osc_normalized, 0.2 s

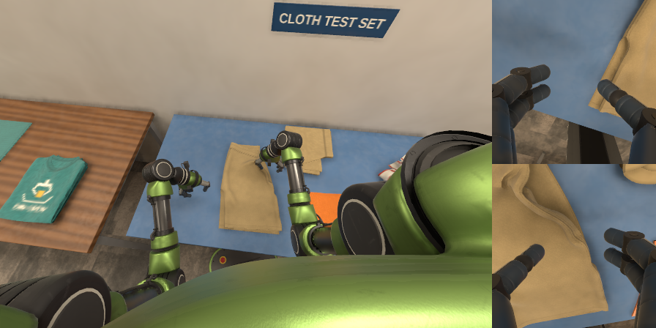R 457 -234 910, -4 -10 -99, -37 -92 11, 63, tips 0 -41 145, 12 39 146, -12 40 146. L 413 117 953, 0 0 -100, -4 -100 0, 50, tips 0 34 146, 12 -33 147, -12 -33 147. Base. Head -15 62. Camera 95 -17 1715, 45 -12 -88, -26 -97 0

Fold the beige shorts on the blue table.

[0.171, 0.010, -0.010, 0.035, -0.013, -0.001, 0.09, 0.000, 0.016, 0.000, 0.000, -0.012, 0.000, 0.000, -0.015, 0.000, 0.000, 0.000, 0.000, 0.000, 0.000, 0.000, 0.20, 0.000, 0.000, 0.000, 0.000, 0.000, 0.000, 0.000, 0.000, 0.000, 0.000, 0.000, 0.000, 0.000, 0.000]
